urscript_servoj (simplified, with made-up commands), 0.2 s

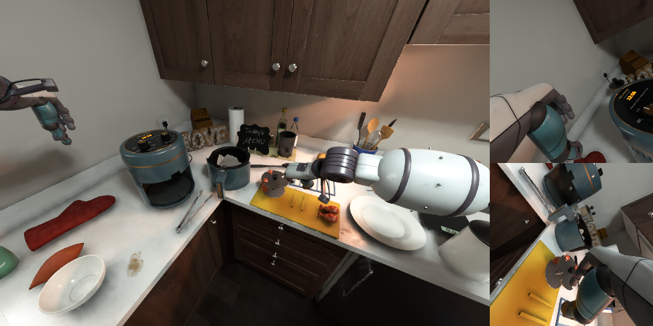R joints 92 64 -92 124 44 -52 12, 645 -223 1075, 40 -30 -86, 60 80 0, 21, tips 22 29 153, 23 87 155, 8 55 93. L joints 15 108 4 120 61 -66 72, 596 552 1331, 22 13 -97, -82 -51 -25, 49, tips 22 -23 153, 30 -93 154, 6 -93 154. Torso joints 551. Base. Head 0 36. Camera 135 3 1547, 81 0 -59, 0 -100 0
right: servoj([1.6081, 1.1216, -1.6039, 2.1661, 0.7753, -0.9040, 0.2072])
right: rq_move(210)
right: set_thumb([0.022, 0.029, 0.153])
right: set_index([0.023, 0.087, 0.155])
right: set_middle([0.008, 0.055, 0.093])
left: servoj([0.2683, 1.8883, 0.0658, 2.0881, 1.0721, -1.1574, 1.2647])
left: rq_move(149)
left: set_thumb([0.022, -0.023, 0.153])
left: set_index([0.030, -0.093, 0.154])
left: set_middle([0.006, -0.093, 0.154])
set_torso([0.551])
set_base([0.000, 0.000, 0.0000])
set_head([0.0005, 0.6277])

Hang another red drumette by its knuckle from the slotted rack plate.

right: servoj([1.6108, 1.1219, -1.6025, 2.1749, 0.7739, -0.9132, 0.2119])
right: set_index([0.022, 0.087, 0.154])
right: set_middle([0.009, 0.055, 0.092])
left: servoj([0.3002, 1.8763, 0.0445, 2.0929, 1.0711, -1.1650, 1.2546])
left: rq_move(150)
left: set_middle([0.006, -0.093, 0.155])
set_base([0.002, -0.001, 0.0008])
